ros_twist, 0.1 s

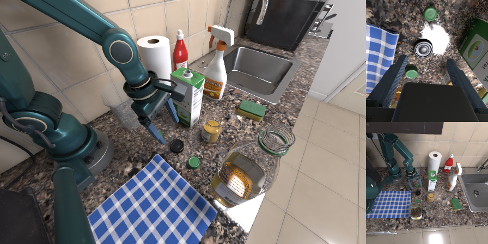R 201 -170 1003, 19 -15 -97, 96 23 15, 68. Camera 58 -350 1311, 48 42 -77, 66 -75 0

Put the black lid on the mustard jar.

twist: {linear: {x: 0.006, y: -0.010, z: -0.001}, angular: {x: 0.00, y: 0.00, z: 0.00}}
gripper: {position: 0.068}
